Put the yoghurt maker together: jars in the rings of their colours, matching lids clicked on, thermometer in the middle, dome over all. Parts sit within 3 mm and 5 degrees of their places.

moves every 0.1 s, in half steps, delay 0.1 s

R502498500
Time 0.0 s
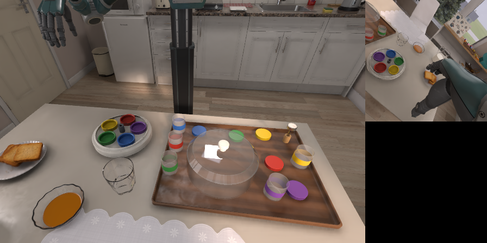C539 R397544426500600499506499400096t515488623i521606624m504606625r487607622l472604602e385540518

hold
Ri501500500r500489501l500498501
Ri502500500m501500500r500458494l502476507
Rm502500500r502436467l506446496
Rm502500500r503448447l507438468
Ri501500500r502475456l504461454
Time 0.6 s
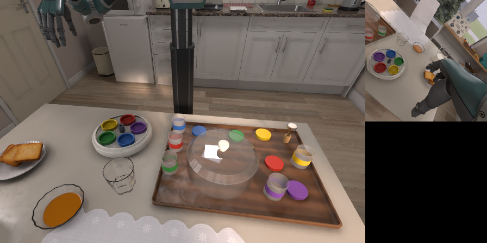C539 R397544426500600500506500400096t515488623i523605624m505606625r488564615l474579609e385540518

Rl502488462
R504500503
Rr500501495l501500494
R502484502l500500498
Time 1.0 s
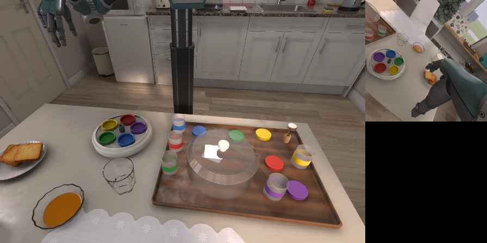C539 R397544426500600500506500400096t515488623i524605624m506606625r490539571l478539563e385540518

R502460500
R502428500
R502402500
R500396500
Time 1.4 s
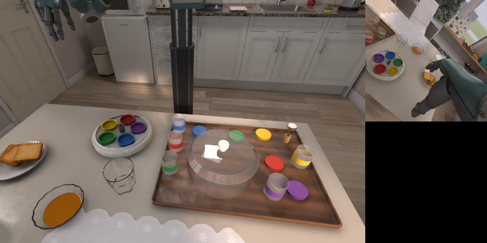C539 R397539426500600499506499400096t515488623i524605624m506606625r490540567l478539560e382537515

R502412500
R502446500
R504476503
hold
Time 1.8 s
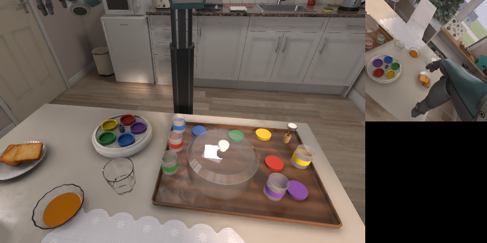C539 R397520426500600499506499400096t515488623i524605624m506606625r490540567l478539560e377528508

hold
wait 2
R502498500
R504498501
hold
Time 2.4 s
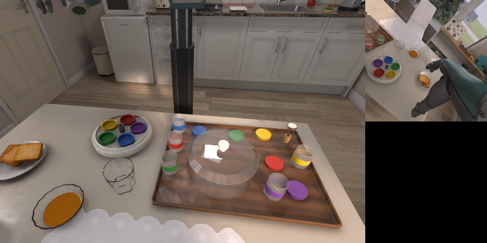C539 R397520426500600500506500400096t515488623i524605624m506606625r490540567l478539560e377527508

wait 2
R504500503
R504506503e501506506
R502518502e499518504
R502530502e500532502
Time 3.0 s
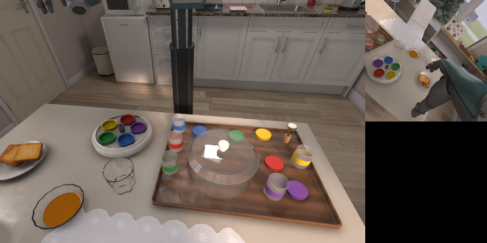C539 R397520426500600500506500400096t515488623i524605624m506606625r490540567l478539560e377527508

R502542502e500546500
R502550500e504552503
R504554501e505556505
R504546501e503548505
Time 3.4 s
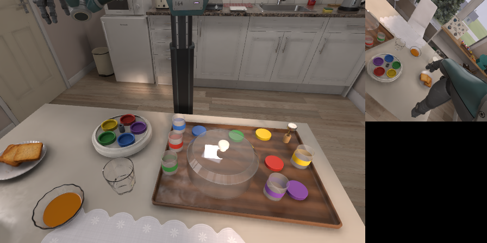C539 R397528426500600500506500400096t515488623i524605624m506606625r490540567l478539560e377535508

R504542503e501544504
R502542502e500544502
R502544502e500548500
R502544502e500550500
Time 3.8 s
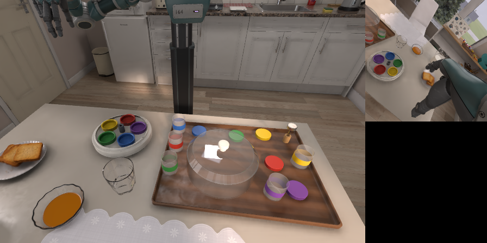C539 R397538426500600500506499400096t515488623i524605624m506606625r490540567l478539560e378544509

R502548502e502552500
R502546500e502550502
R504542501e502546500
R504536501e500542500
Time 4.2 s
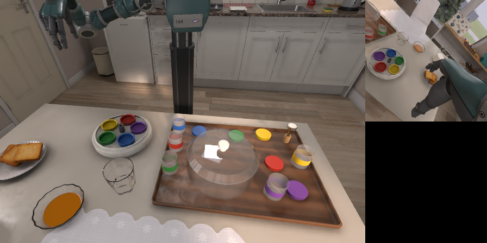C539 R397548426500600500506500400096t515488623i524605624m506606625r490540567l478539560e378554509

R504540503e500544502
R502544502e500548502
R502548502e502552502
R502546500e502550500
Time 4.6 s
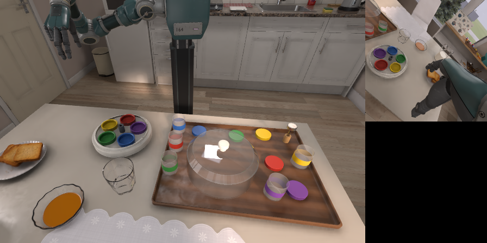C539 R397555426500600500506500400096t515488623i524605624m506606625r490540567l478539560e377562509

R502540500e500544500
R502526502e497536495
R502514502
hold
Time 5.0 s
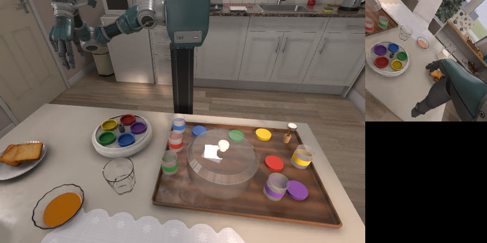C539 R397564426500600500506500400096t515488623i524605624m506606625r490540567l478539560e377571508

hold
hold
hold
hold
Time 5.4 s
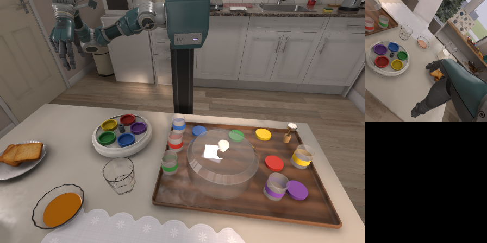C539 R397565426500600500506500400096t515488623i524605624m506606625r490540567l478539560e377572508

R504500501
R508500497498500498500
R515500492497500493500
R522498487496502489500e503510490
R527498482496502485500e504514484
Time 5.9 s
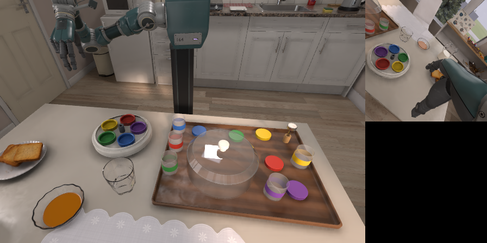C539 R399565425503600498506498400096t515488623i524605624m506606625r490540567l478539560e377572508

R536498477494502483500e505516481
R543498472495500479500e505516477
R551496469494500475500e505516477
R558492466494500473500e506516473
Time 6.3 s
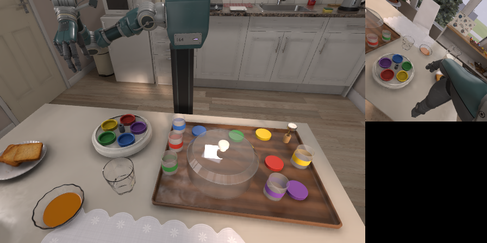C539 R405564420513599496504495400096t515488623i524605624m506606625r490540567l478539560e378574504

R564488465494500471500e507516469
R570482464495500467500e507516465
R576480465495500463500e510516461
R582474466496500461500e513516455
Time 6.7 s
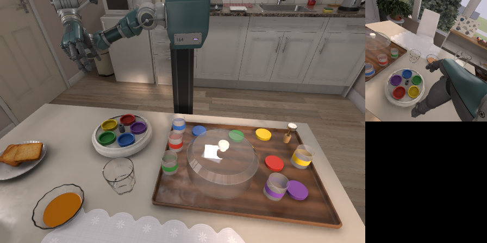C539 R420562412536593492503490401096t515488623i524605624m506606625r490540567l478539560e379575497

R590470467498498461500e511512453
R592466467500496462500e512508449
R593470471503494464500e514508447
R591476475507494469500e519510442
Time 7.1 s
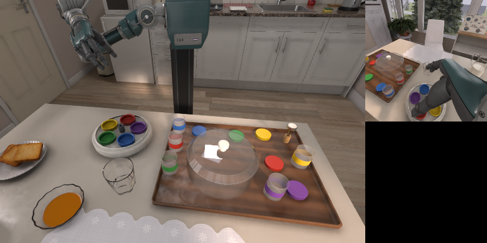C539 R438555405559580493502489401096t515488623i524605624m506606625r490540567l478539560e380577488

R590488479509492477500e521510440
R590498481510490487500e523506437
R589504483509488495500
R589508485508486503500
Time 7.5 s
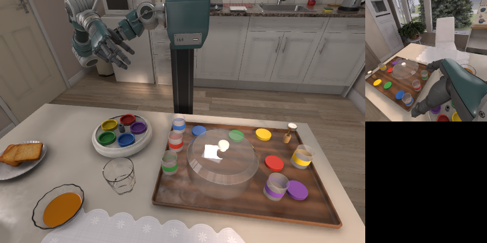C539 R453553401570572500506495400096t515488623i524605624m506606625r490540567l478539560e384577475

R589512489504486511500e528488431
R586516492504486517500e528480433
R579518497501486522500e527474437
R573518499500486526500e529468438
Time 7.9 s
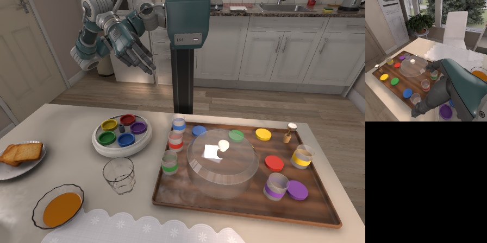C539 R470556399565575510515500401096t515488623i524605624m506606625r490540567l478539560e390575461

R569516500496488530500e529458440
R563514501495490532500e527450443
R556514502493492531500e526450449
R546512503491492531500e527448455
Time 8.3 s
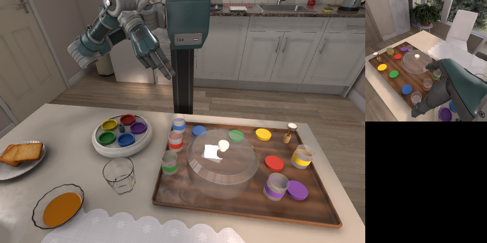C539 R484560398545588514524503403096t515488623i524605624m506606625r490540567l478539560e396567448

R540510502491494531500e524448461
R532508501491496531500e523446465
R524508500490498529500e520448473
R518508499490498527500e517450478
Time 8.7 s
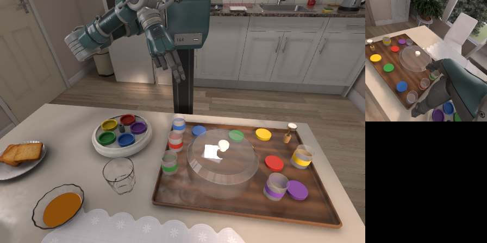C539 R491563398525596510527503404096t515488623i524605624m506606625r490540567l478539560e402556439

R512506498490498525500e517454482
R511504496491500523500e514462484
R507500497491500519500e514464488
R503500496491500517500
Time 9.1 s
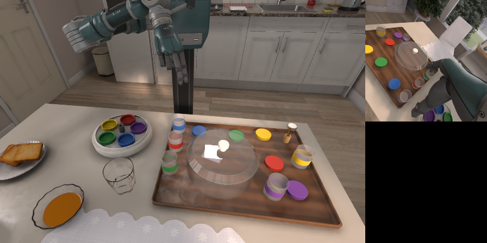C539 R493564396511599505527502404096t515488623i524605624m506606625r490540567l478539560e406547435

R502500498494500513500e507476495
R502502500497500510500
R502498500497502506500
hold
